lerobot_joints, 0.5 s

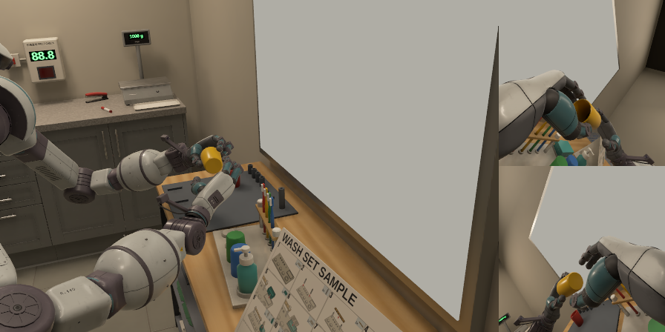R joints 78 55 -71 112 62 20 73, 689 -25 280, 0 100 0, 91 0 42, 78, tips 21 9 154, 34 107 155, 9 107 155. L joints 43 36 -17 110 125 -28 -5, 696 94 284, 0 -100 0, -90 0 -43, 52, tips 21 -21 153, 34 -94 155, 9 -93 154. Torso joints 440. Base. Camera 613 -1239 762, 14 92 -36, 98 -17 -5
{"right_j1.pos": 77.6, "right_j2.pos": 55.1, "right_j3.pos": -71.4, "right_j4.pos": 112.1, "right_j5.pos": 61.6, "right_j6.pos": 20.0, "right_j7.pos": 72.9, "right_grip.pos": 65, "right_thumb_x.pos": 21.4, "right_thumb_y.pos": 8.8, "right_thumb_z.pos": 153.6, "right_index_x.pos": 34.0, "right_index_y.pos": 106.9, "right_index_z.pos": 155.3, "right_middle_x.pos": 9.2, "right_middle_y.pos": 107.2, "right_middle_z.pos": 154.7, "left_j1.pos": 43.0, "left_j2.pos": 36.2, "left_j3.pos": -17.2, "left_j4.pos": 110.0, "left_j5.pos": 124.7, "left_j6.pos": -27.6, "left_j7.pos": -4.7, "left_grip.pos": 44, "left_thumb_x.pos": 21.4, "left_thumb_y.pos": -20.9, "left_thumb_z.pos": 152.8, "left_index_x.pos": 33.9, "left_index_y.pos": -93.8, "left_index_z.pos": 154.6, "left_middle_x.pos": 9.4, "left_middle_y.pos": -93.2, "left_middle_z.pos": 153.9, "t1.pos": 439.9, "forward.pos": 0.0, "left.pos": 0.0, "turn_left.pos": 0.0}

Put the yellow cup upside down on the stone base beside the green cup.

{"right_j1.pos": 76.8, "right_j2.pos": 52.2, "right_j3.pos": -70.0, "right_j4.pos": 111.3, "right_j5.pos": 62.8, "right_j6.pos": 18.4, "right_j7.pos": 71.1, "right_grip.pos": 66, "right_thumb_x.pos": 21.4, "right_thumb_y.pos": 9.0, "right_thumb_z.pos": 153.6, "right_index_x.pos": 34.0, "right_index_y.pos": 107.0, "right_index_z.pos": 155.3, "right_middle_x.pos": 9.2, "right_middle_y.pos": 107.3, "right_middle_z.pos": 154.8, "left_j1.pos": 43.0, "left_j2.pos": 36.2, "left_j3.pos": -17.1, "left_j4.pos": 109.9, "left_j5.pos": 124.8, "left_j6.pos": -27.7, "left_j7.pos": -4.7, "left_grip.pos": 31, "left_thumb_x.pos": 22.5, "left_thumb_y.pos": -35.4, "left_thumb_z.pos": 150.9, "left_index_x.pos": 33.5, "left_index_y.pos": -86.3, "left_index_z.pos": 153.5, "left_middle_x.pos": 9.2, "left_middle_y.pos": -86.6, "left_middle_z.pos": 152.3, "t1.pos": 439.9, "forward.pos": 0.0, "left.pos": 0.0, "turn_left.pos": 0.0}
